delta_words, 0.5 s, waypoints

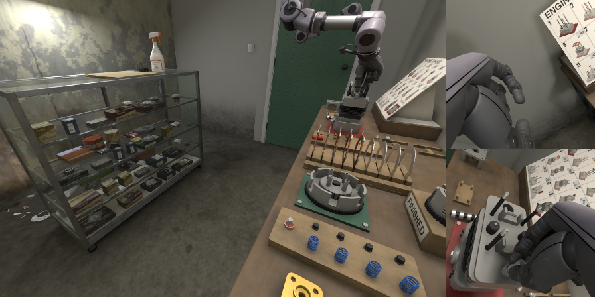R 584 135 829, -1 100 -1, 81 1 58, 1, tips 14 37 124, 21 53 125, 5 54 125, -12 42 56, -28 39 52. L 925 -54 1409, 0 100 0, -86 0 51, 10, tips 16 -29 108, 22 -64 110, 5 -44 74, -11 -40 66, -27 -38 59. Base. Camera 1143, 0 46 89, 100 -1 0

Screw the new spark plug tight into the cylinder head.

R down 3 away 4 cw 65 tipright 1 close 1t504522491i499490496m500490495r500500500l500500500 L away 1 tipaway 0 open 1t500501500i500501499m500500500r500500499l500500500 B500500500
